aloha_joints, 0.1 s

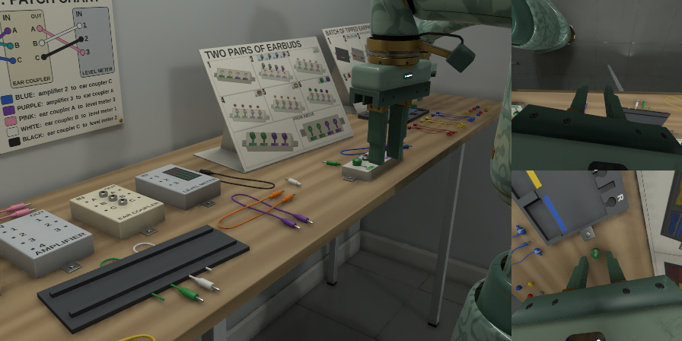R joints 97 77 -118 49 134 -78 -74, 392 -702 38, 2 2 -100, 90 -44 1, 32. L joints 83 101 -69 132 133 -113 -138, 308 426 190, -1 0 -100, 45 89 0, 29. Torso joints 288. Base. Camera 211 1090 405, 38 -86 -35, -92 -40 0
[1.445, 1.761, -1.196, 2.307, 2.320, -1.969, -2.408, 0.27, 1.690, 1.345, -2.059, 0.859, 2.344, -1.369, -1.300, 0.29, 0.288, 0.000, 0.000, 0.000]

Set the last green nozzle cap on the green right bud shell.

[1.445, 1.761, -1.196, 2.307, 2.320, -1.969, -2.408, 0.27, 1.686, 1.344, -2.059, 0.860, 2.345, -1.365, -1.301, 0.29, 0.288, 0.000, 0.000, 0.000]
